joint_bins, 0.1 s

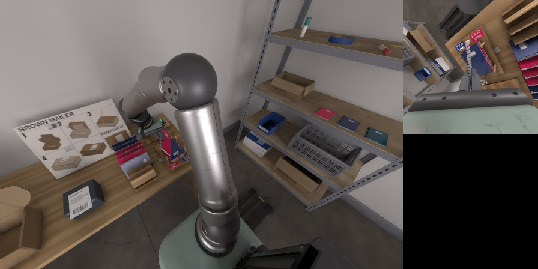R joints 15 19 26 109 -31 66 55, 481 -19 985, -8 -35 -93, 45 82 -35, 4. Torso joints 478. Base. Camera -4 101 1490, 55 -42 -72, -60 -80 0

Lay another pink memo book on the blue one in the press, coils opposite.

130 130 129 129 116 127 111 1 128 128 128 128
